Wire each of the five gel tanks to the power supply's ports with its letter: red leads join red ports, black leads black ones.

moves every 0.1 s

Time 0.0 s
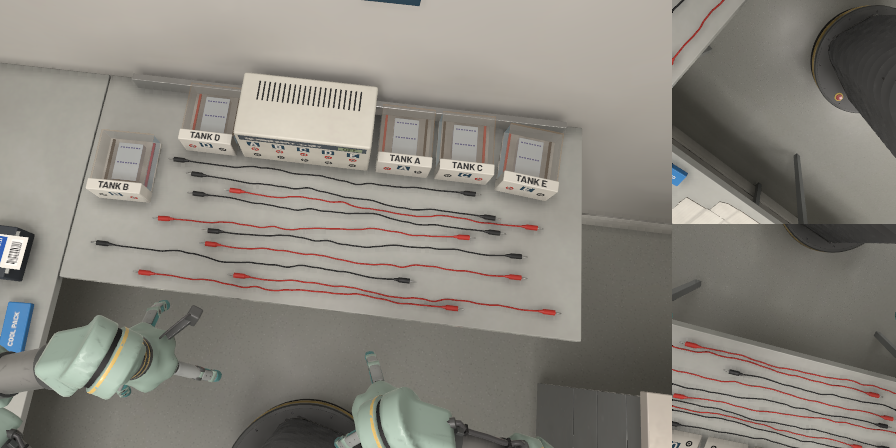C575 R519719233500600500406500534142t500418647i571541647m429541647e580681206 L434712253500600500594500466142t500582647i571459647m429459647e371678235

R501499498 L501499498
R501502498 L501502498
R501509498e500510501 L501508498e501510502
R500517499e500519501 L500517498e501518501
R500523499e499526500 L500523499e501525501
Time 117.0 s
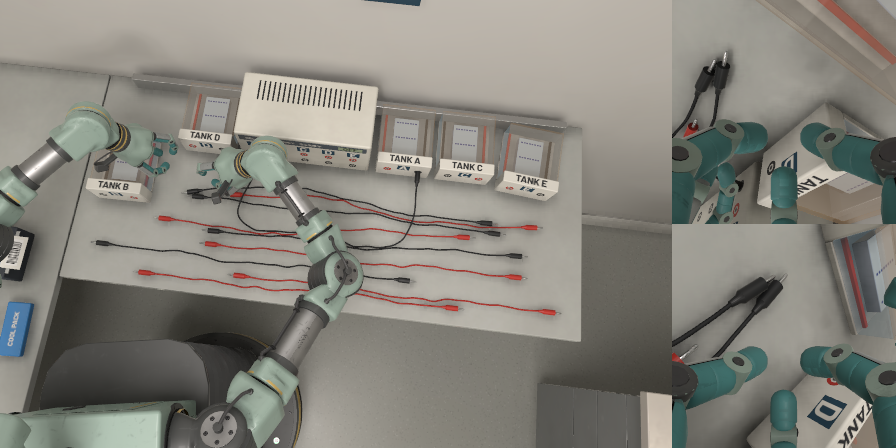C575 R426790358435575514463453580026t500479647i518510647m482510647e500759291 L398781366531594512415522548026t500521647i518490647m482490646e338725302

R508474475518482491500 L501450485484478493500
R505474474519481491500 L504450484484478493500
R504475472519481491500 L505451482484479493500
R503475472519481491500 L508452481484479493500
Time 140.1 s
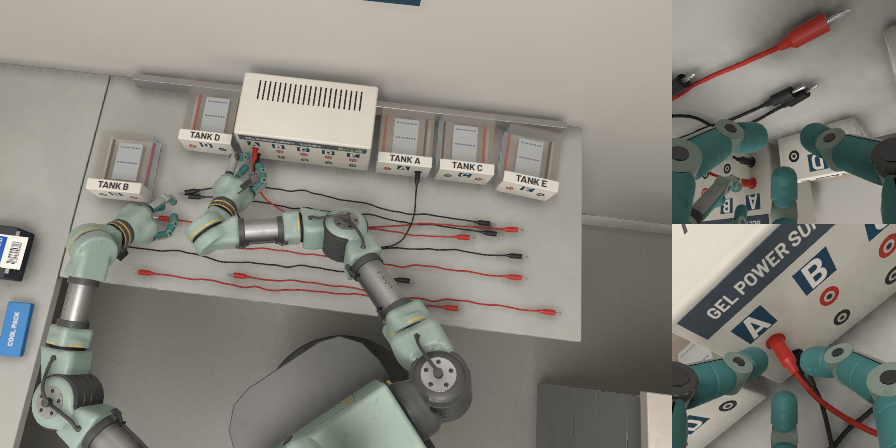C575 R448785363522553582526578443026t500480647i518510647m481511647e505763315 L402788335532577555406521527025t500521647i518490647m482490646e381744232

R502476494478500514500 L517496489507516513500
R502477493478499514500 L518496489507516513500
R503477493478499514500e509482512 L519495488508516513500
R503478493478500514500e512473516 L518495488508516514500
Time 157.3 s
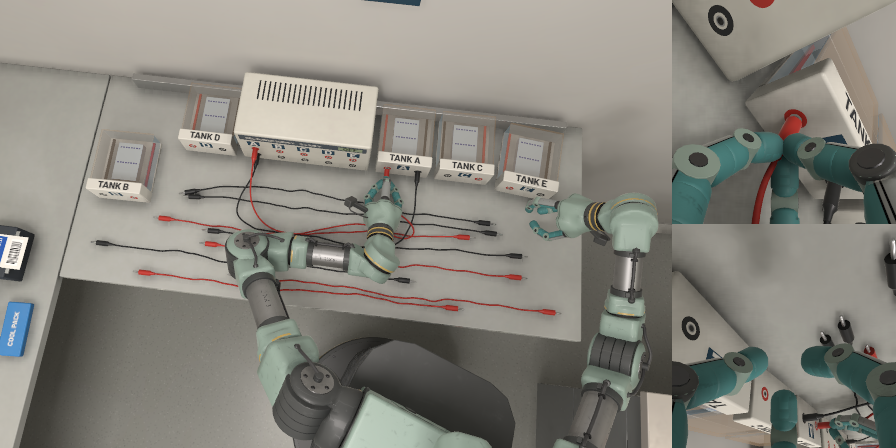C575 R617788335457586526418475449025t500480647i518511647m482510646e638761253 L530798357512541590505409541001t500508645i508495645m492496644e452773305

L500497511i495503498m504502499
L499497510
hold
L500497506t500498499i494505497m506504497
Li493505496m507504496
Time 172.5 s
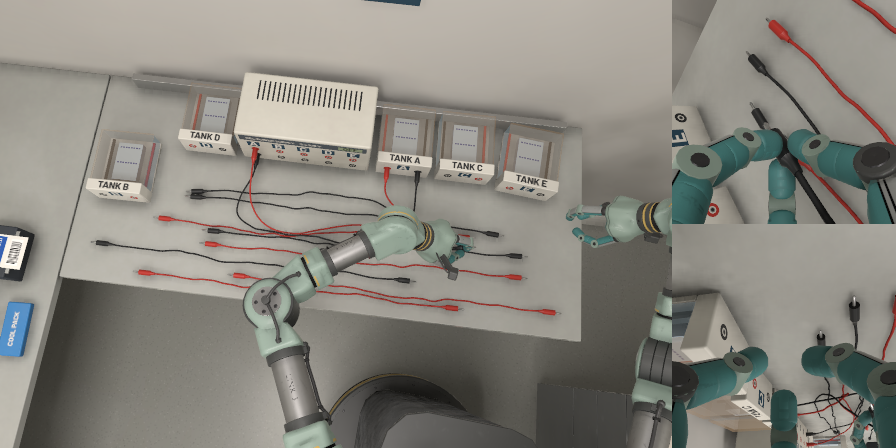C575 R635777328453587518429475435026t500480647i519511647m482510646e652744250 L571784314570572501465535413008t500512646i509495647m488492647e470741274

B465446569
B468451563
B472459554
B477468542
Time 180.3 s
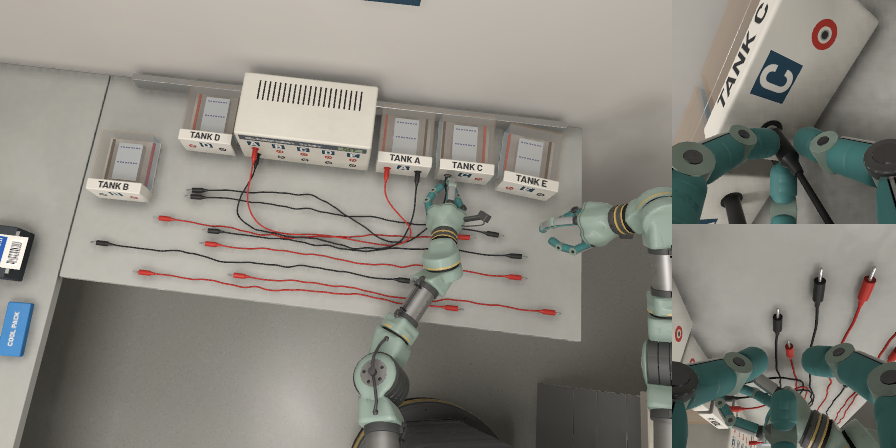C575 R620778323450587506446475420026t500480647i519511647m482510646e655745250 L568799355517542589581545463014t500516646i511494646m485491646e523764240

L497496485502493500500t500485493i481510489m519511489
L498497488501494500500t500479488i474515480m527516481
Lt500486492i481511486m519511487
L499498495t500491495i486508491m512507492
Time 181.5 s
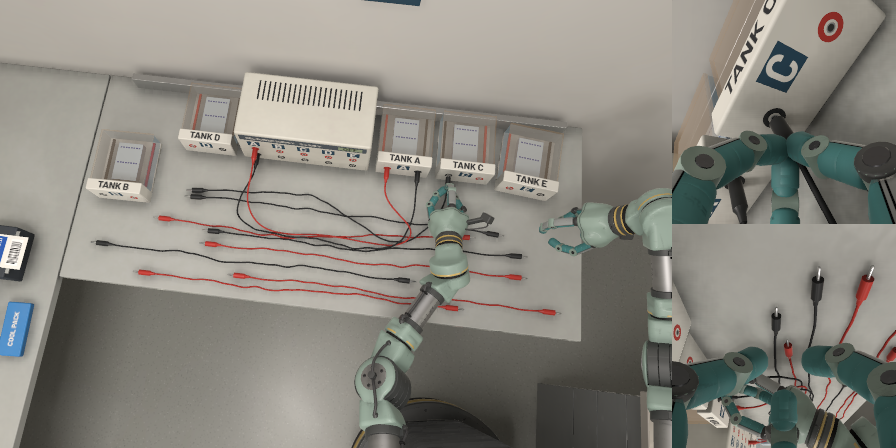C575 R620777322450587507446475420026t500480647i519511647m482510646e655745250 L567798352510541590584546470000t500510645i505498644m492496644e524766239

L499497507i496502498
L498498507501500500500t500496499i495502498m505502498
L497498506t500496499i494503497m507503497
Lt500495498i493504496m508504496
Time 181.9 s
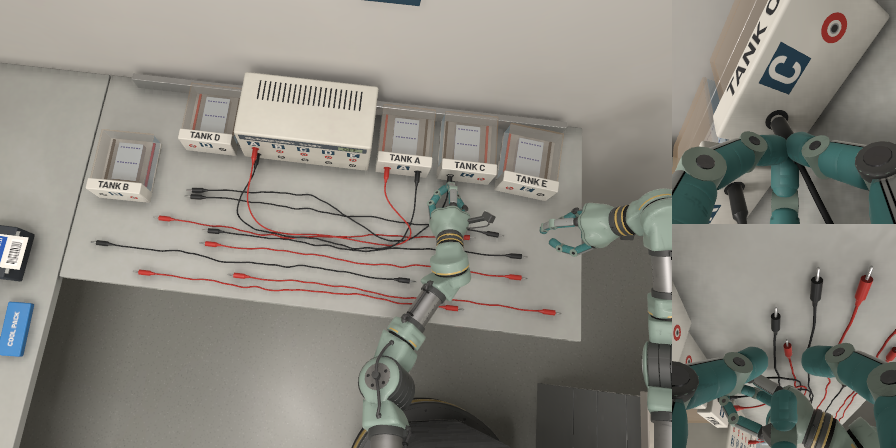C575 R620777322450587507446475420026t500480647i519511647m482510646e655744250 L568798353511541590583546469001t500510644i504497644m491496645e526765240

Lt500494498i493504495m509504495
Lt500493497i492505494m510505494
Lt500492497i491505494
Lt500492496i490506493m512506493
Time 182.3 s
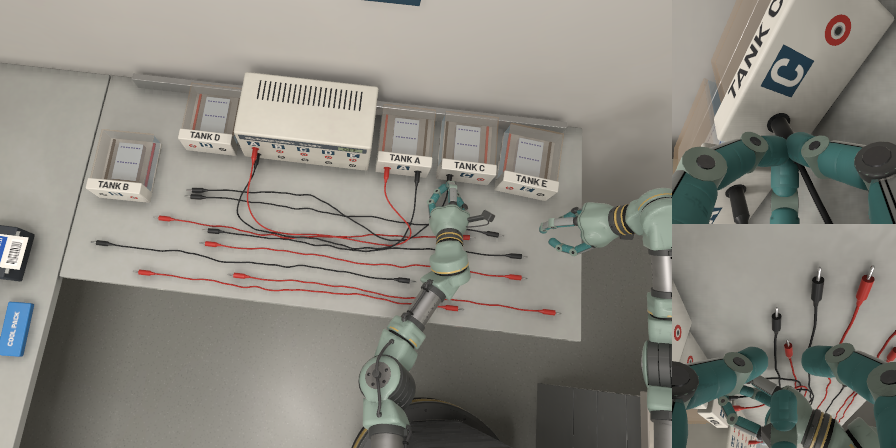C575 R620777322450587507446475420026t500480647i519511647m482510646e655745250 L568798354511541590583546469000t500510644i504498644m491496645e526765240

L497498505t500491496i489506493m513507492
L497498507t500490495i488507492m514507491
hold
Lt500488494i487508490m516508489
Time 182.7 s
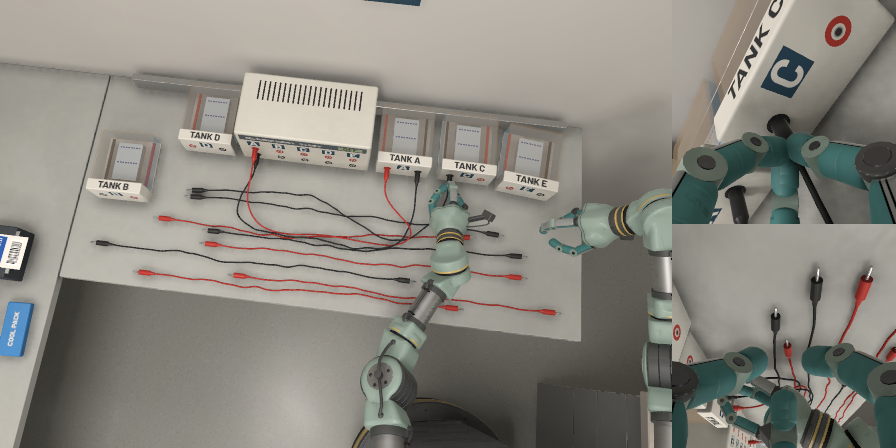C575 R620777322450587507446475420026t500480647i519511647m482510646e655745250 L568798354511541590583545469000t500510644i503498644m491496645e527764240

L496498507i486508490m517509489
Lt500487493i485509489m518509488
Lt500486493i484509488m519510487
Lt500485492i483510487m519510486
Li482510486m520511485
Lt500484491i481511485m521511484
Lt500483490i480511484m522512483
L495498508
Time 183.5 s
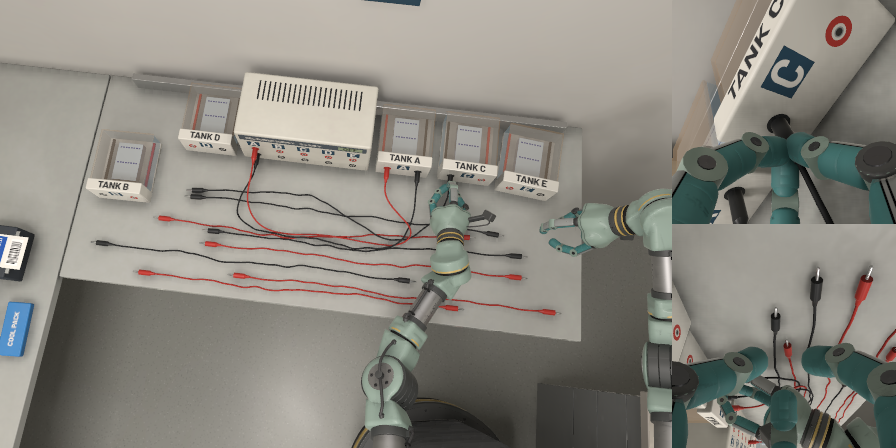C575 R620777322450587507446475420026t500480647i519511647m482510646e654744250 L568798354512541590583545468000t500510644i503498644m491496645e527764240

Lt500481489i479512482m524513481
Li478513482m525513481
Lt500480488i477513480m525514479
Lm526514478
Lt500479487i476514478m527515477
Lt500478486i475514477m528515476
hold
Lt500476485i474515475m529516474
Li473516474m530516473
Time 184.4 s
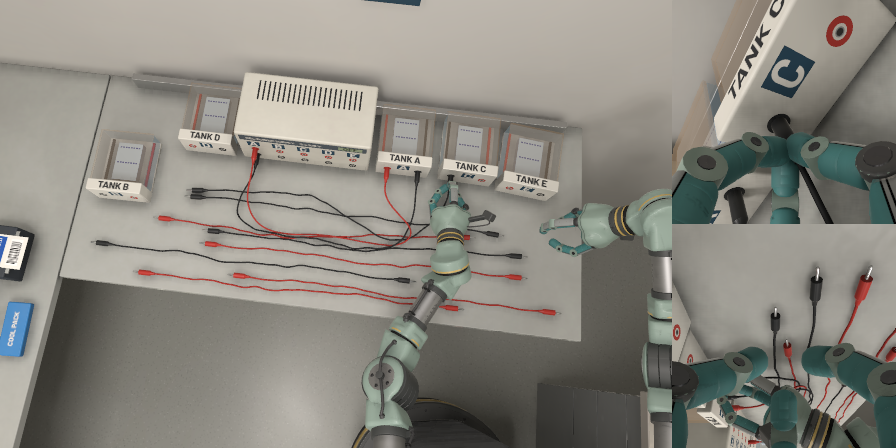C575 R620777322450587507446475420026t500480647i519511647m482510646e654744250 L569798354512542590583545468000t500510644i503498643m491496645e527764240

Lt500476484
L496498504501499500500t500481489i478512481m525513480
L498498497500500500500t500495497i495503495m509504493
L498498493t500508502i511493502m494496501e489503499
L497496489t500511503i514492503m491494502
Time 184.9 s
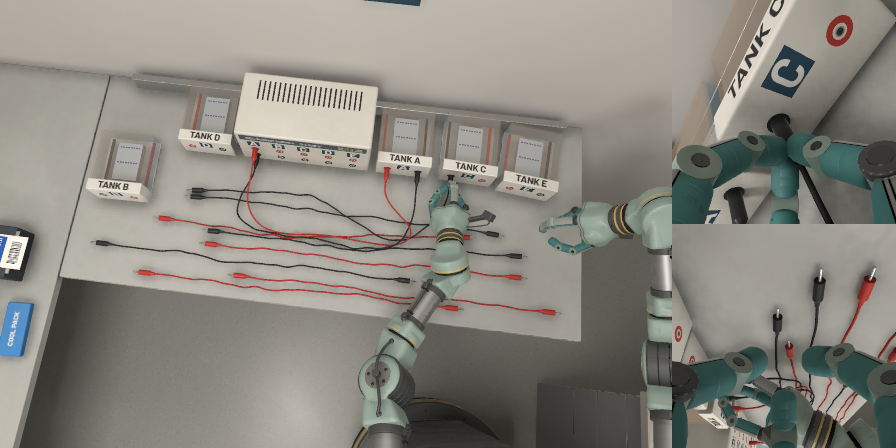C575 R620778323450587506446475420026t500480647i519511647m482510646e654744250 L568798354512542590583545468001t500510644i505497643m491496644e526765240

R493495495496504500500 L495489484499503502500t500513504m490493503
R485492492492510501500 L493479480498508504500t500508502m494496502
R475488489488515501500 L488474477497514506500t500502500i503498501
R468486488485518502500 L484476475495519508500t500499500
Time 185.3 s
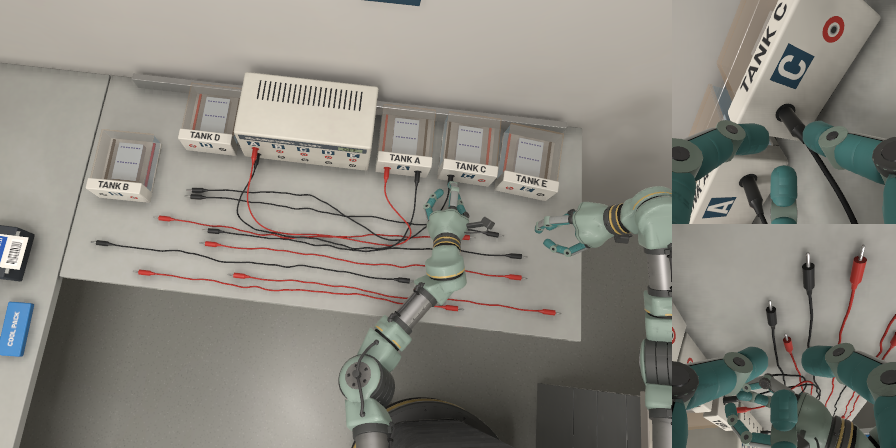C575 R617777322450587505440470426026t500480647i519511647m482510646e654744251 L567794349516543589580547463026t500522647i517490646m482490647e516765240

R464485487484518501500 L480482473494522510500
R462485487484519502500 L479486471494523511500t500499500
R462485487484519502500 L478488470494524511500
R463485487484519502500 L477490469493524511500e453465498
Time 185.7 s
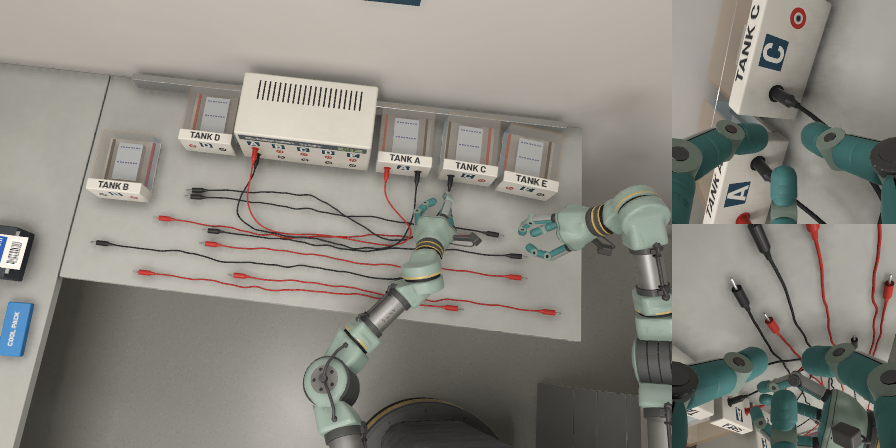C575 R606773318449586500428458444026t500480647i519511647m482510646e650743252 L562789341530551581564552443025t500521647i517490647m482490647e499758239

R463485487484519502500 L477491469493524510500e457462497
R463484487484519502500 L476491470493524510500
R463485487483519502500 L476492470493523510500
R463485487483519502500 L477492470493523511500
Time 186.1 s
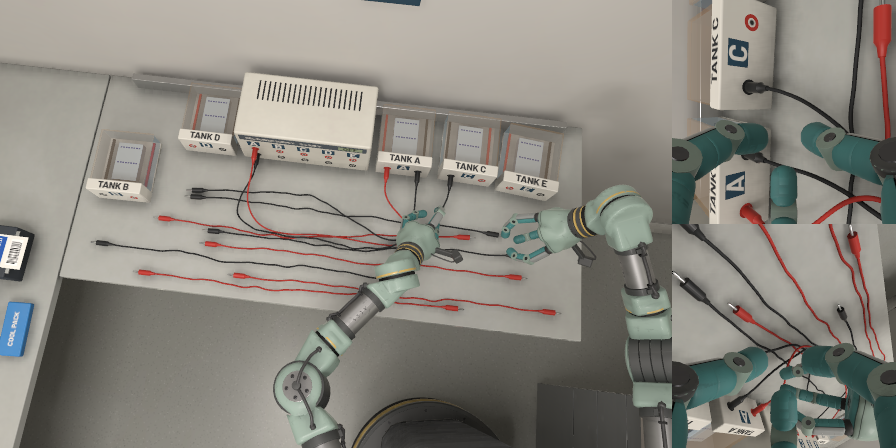C575 R594768314447585495420448471026t500480647i519511647m482510646e646741253 L554787331543561566539553425025t500521647i517490647m482490647e485748237

R463485487483519502500 L478492470493523511500
R464485487484519502500 L478492470493524511500
R463485487484518502500 L478492470493524510500
R463485487484518502500 L479492470493524510500
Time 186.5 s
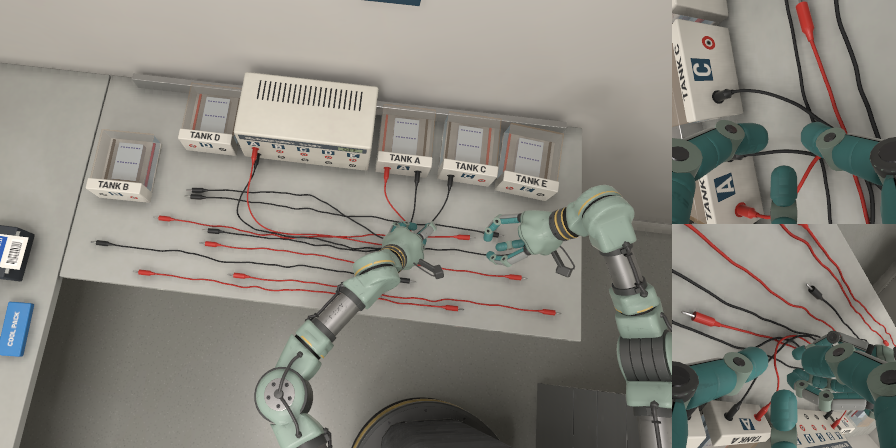C575 R582764311445583492417444496026t500480647i519511647m482510646e642739254 L548786322550571550514550415025t500521647i517490647m482490647e478741235

R464485487484519502500 L480491471494524510500
R464485487484519502500 L480492472494524511500
R468487488484519502500 L482493474494524511500
R472488489484518502500 L484493478493524511500
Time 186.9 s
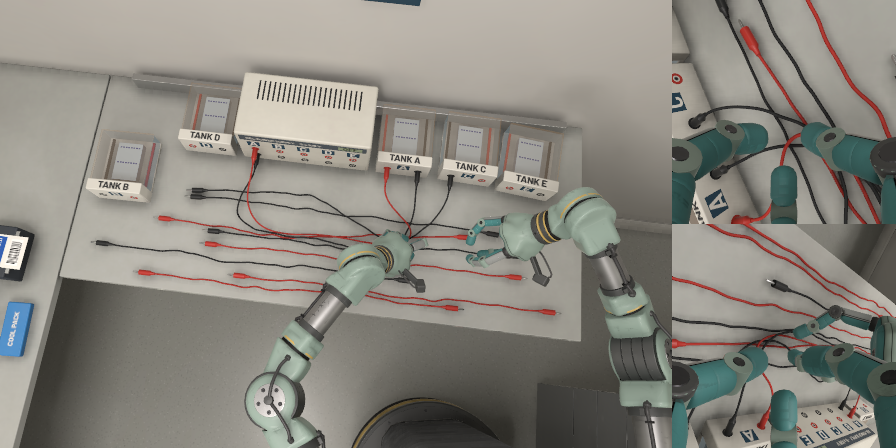C575 R573761307442581489419444519026t500480647i519511647m482510646e638737254 L542784314552578535490546412025t500521647i517490647m482490647e475738233

R481491492488514502500 L489494484495519508500
R490494495492509501500 L495496490
hold
L501498497499502501500
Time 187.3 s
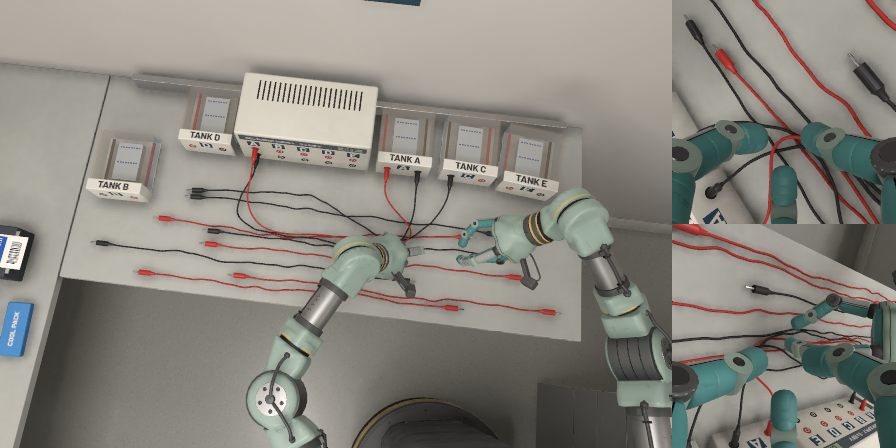C575 R568759306440579488423446534026t500480647i519511647m482510646e636736254 L539784310551583523473541413025t500521647i517490647m482490647e476736234

hold
hold
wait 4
L502499499
R502499498
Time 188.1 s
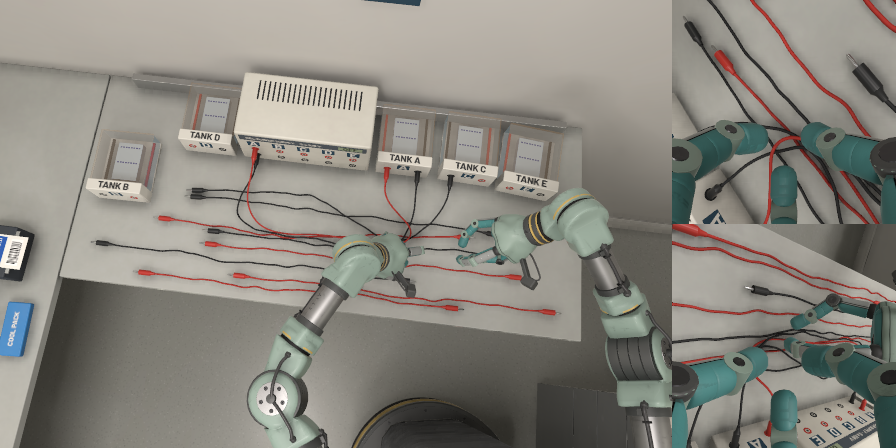C575 R567759306439579488423446535026t500480647i519511647m482510646e636736254 L540784310551583522473540413025t500521647i517490647m482490647e476735234

hold
hold
hold
hold
B501502500
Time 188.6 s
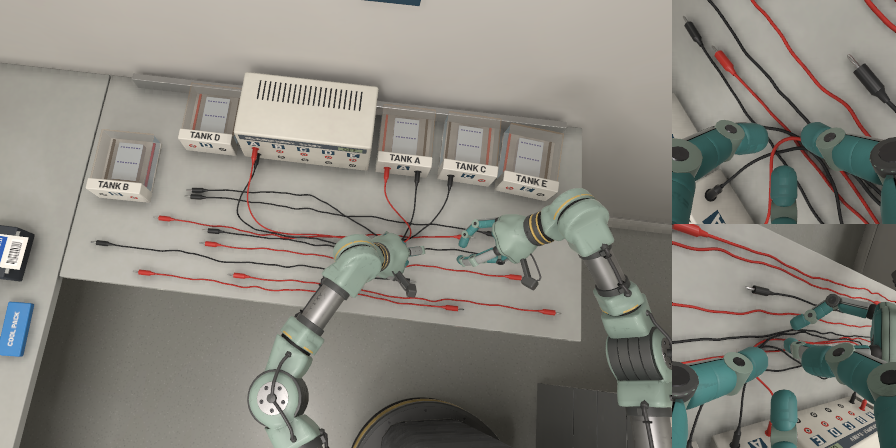C575 R568759306439579488423446535026t500480647i519511647m482510646e636736254 L540784310551583522473540413025t500521647i517490647m482490647e476735235

B502507499
B504514497
L499499499 B507522496
B509529495
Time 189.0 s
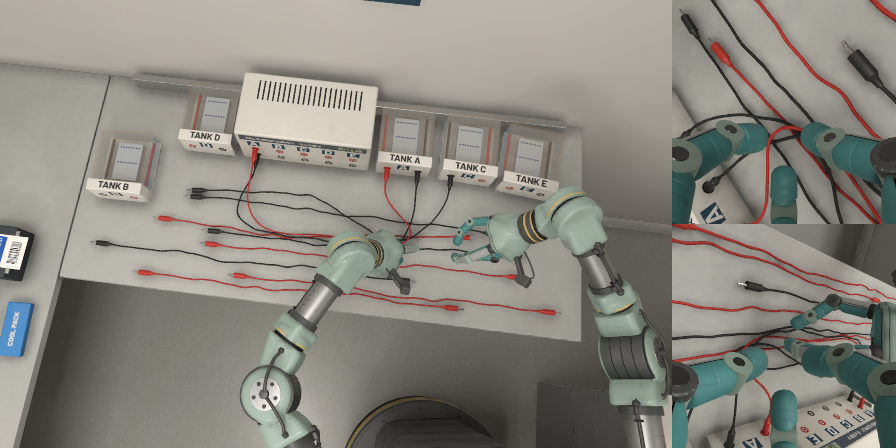C575 R565759307439578488424446535026t500480647i519511647m482510646e632736255 L537783312550583522472540413025t500521647i517490647m482490647e472735236

B511535494
B513541493
B515547492
B517552491
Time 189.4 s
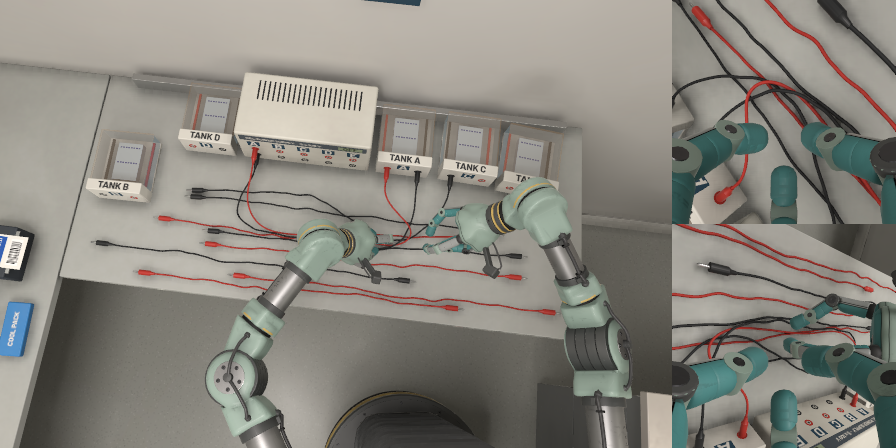C575 R549759312439579490424446537026t500480647i519511647m482510646e617736258 L521784318551583521470540413025t500521647i517490647m482490647e457735243

B518556491
B519561490
B521565489
B522568488
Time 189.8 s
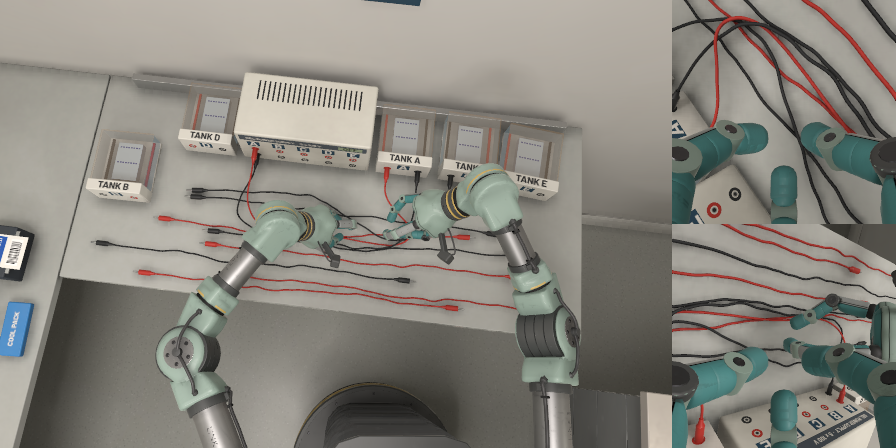C575 R528759320439579491425446539026t500480647i519511647m482510646e595736264 L500784326552583519467540414025t500521647i517490647m482490647e435735253

B523570488
B523572488
B524573488
B523573488
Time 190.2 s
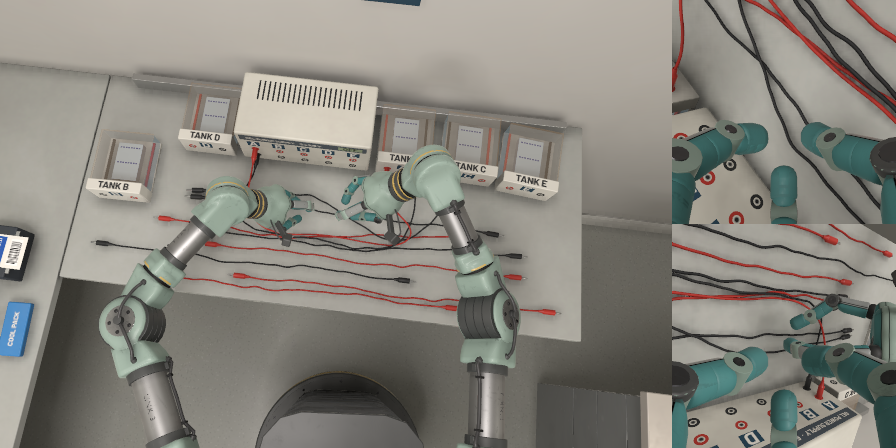C575 R506759328439579493427446541026t500480647i519511647m482510646e570736271 L479784335552583518465540415025t500521647i517490647m482490647e409735265

B523573488
B523572488
B523570488
L501499499 B522567488
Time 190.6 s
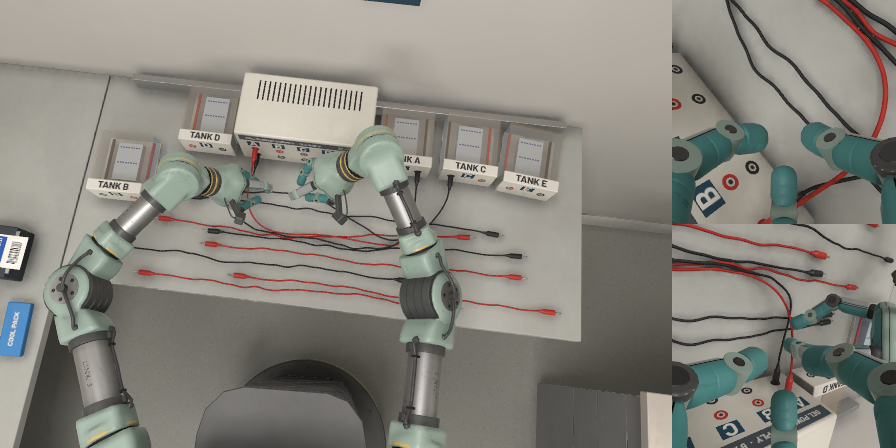C575 R480759340439579496428446544026t500480647i519511647m482510646e544736279 L452784348553583516462540417025t500521647i517490647m482490647e383735279

B521565489
B520561489
B518557490
B517552491
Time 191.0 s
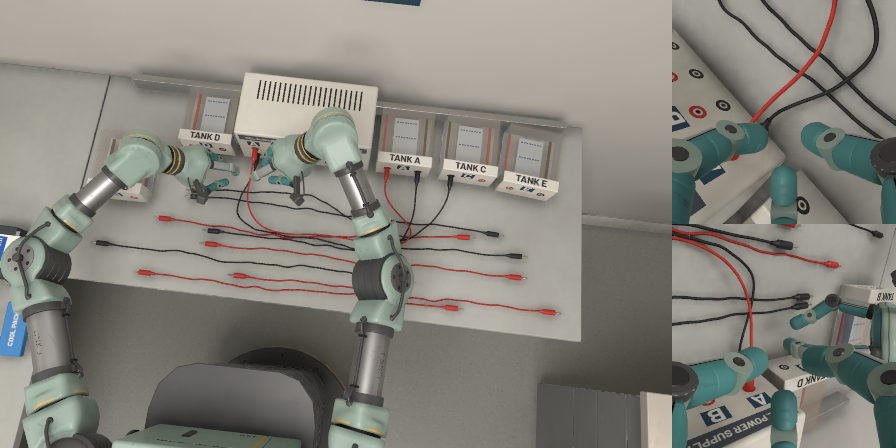C575 R462759348438579497429446546026t500480647i519511647m482510646e523736287 L436784357554583514459540418025t500521647i517490647m482490647e362735292

B515547492
B513541493
B511535494
B509529496
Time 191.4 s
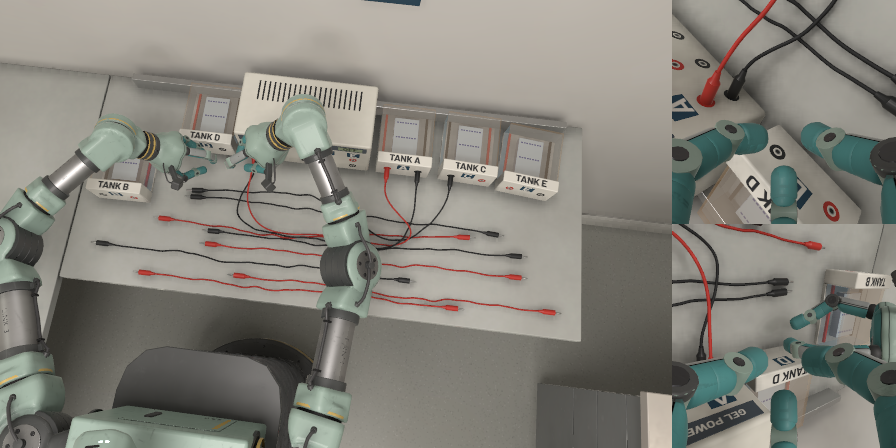C575 R449759355438579498430446548026t500480647i519511647m482510646e508736292 L422784364554583513458540419025t500521647i517490647m482490647e347735301

B507522496
B504515497
B502507498
hold
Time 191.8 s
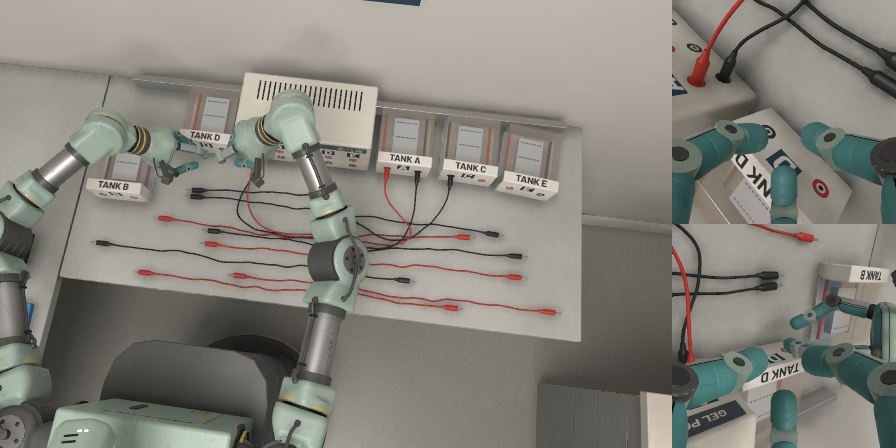C575 R444759358438579499431446548026t500480647i519511647m482510646e502736294 L417784367554583513457540419025t500521647i517490647m482490647e341735304

hold
hold
hold
hold
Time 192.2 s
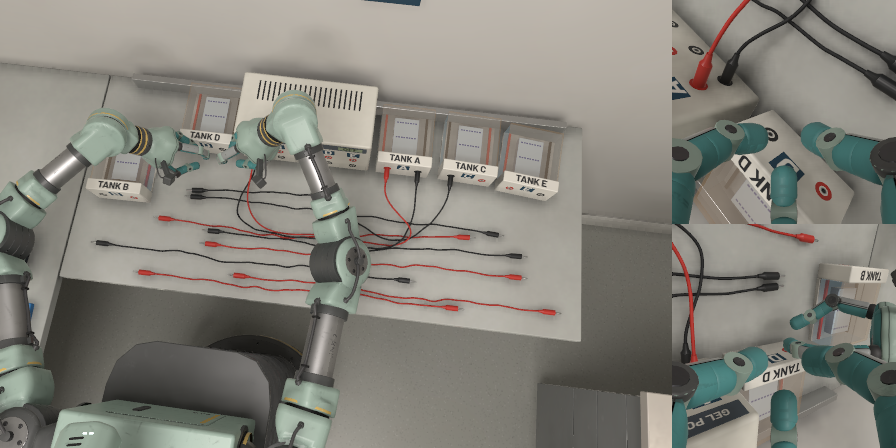C575 R444759357438579499431446548026t500480647i519511647m482510646e502736294 L418784367554583513457540419025t500521647i517490647m482490647e341735304

hold
hold
hold
R500501497499501500500 L500497497500501501500
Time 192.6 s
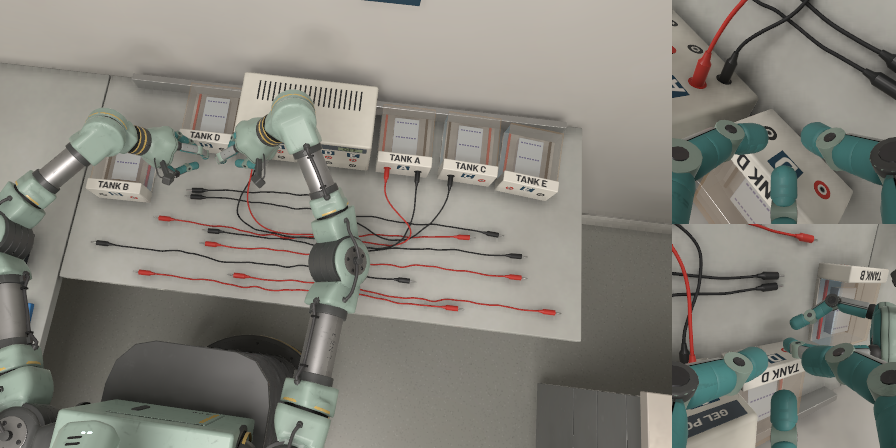C575 R444759358438579499431446548026t500480647i519511647m482510646e502736295 L417784367554583513457540419025t500521647i517490647m482490647e341735304

R492512497496505501500 L495491493499506503500
R483526496492510502500 L488484487498512506500
R474540494489514504500 L480483479497516508500
R469548494487516504500 L474488473497519510500
